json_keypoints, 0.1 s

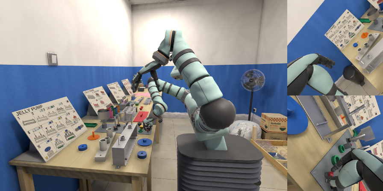R 424 -81 22, 0 -26 -97, 100 1 0, 6, tips 13 26 105, 13 53 106, 5 37 62. L 365 363 381, 0 0 -100, -100 0 0, 81, tips 13 10 103, 18 -89 104, 3 -90 105. Base. Camera 286 951 467, 15 -97 -18, -99 -15 -2
{"right": {"points": [423.8, -50.2, 137.5, 410.6, -81.3, 21.6, 436.6, -81.1, 21.5], "thumb": [12.6, 26.0, 104.6], "index": [12.8, 52.5, 105.5], "middle": [5.4, 36.6, 62.3]}, "left": {"points": [365.3, 362.9, 501.4, 314.8, 362.7, 381.5, 415.4, 362.7, 381.3], "thumb": [12.7, 10.3, 103.3], "index": [17.8, -89.0, 104.3], "middle": [3.5, -89.5, 105.2]}, "base": [0.0, 0.0, 0.000]}

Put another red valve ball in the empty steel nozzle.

{"right": {"points": [423.4, -49.9, 137.1, 410.3, -80.9, 21.2, 436.4, -80.7, 21.1], "thumb": [12.3, 25.8, 104.8], "index": [12.5, 52.4, 105.6], "middle": [5.4, 36.2, 61.5]}, "left": {"points": [364.7, 362.8, 501.6, 314.3, 362.6, 381.7, 414.9, 362.6, 381.6]}}
